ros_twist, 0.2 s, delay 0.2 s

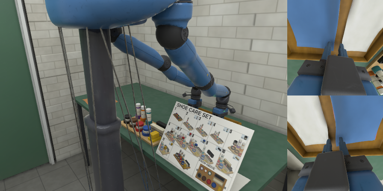R 608 -111 38, -12 0 -99, 99 -2 -12, 26. L 613 91 39, -12 0 -99, -99 1 12, 26. Base. Camera -479 -771 680, 57 75 -33, 79 -62 -3

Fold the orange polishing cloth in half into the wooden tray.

right_twist: {linear: {x: -0.003, y: 0.000, z: 0.008}, angular: {x: 0.00, y: 0.00, z: 0.00}}
right_gripper: {position: 0.026}
left_twist: {linear: {x: 0.001, y: 0.001, z: 0.011}, angular: {x: 0.00, y: 0.00, z: 0.00}}
left_gripper: {position: 0.026}
cmd_vel: {linear: {x: 0.000, y: 0.000}, angular: {z: 0.00}}
